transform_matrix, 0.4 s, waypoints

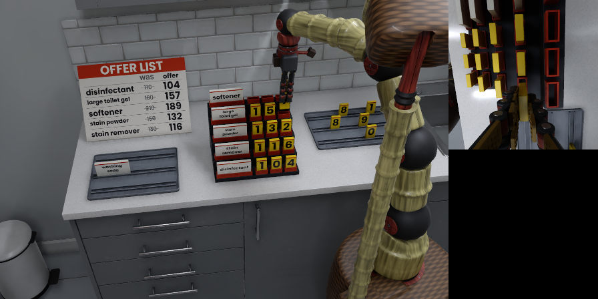R 625 21 242, 1 0 -100, 94 -35 1, 11. Base. Camera -540 814 1142, 70 -33 -63, -45 -89 -3
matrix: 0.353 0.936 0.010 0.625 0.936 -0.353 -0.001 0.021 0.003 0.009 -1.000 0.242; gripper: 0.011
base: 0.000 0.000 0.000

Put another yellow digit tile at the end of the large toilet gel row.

matrix: 0.346 0.938 0.013 0.625 0.938 -0.346 0.004 0.023 0.008 0.011 -1.000 0.229; gripper: 0.000
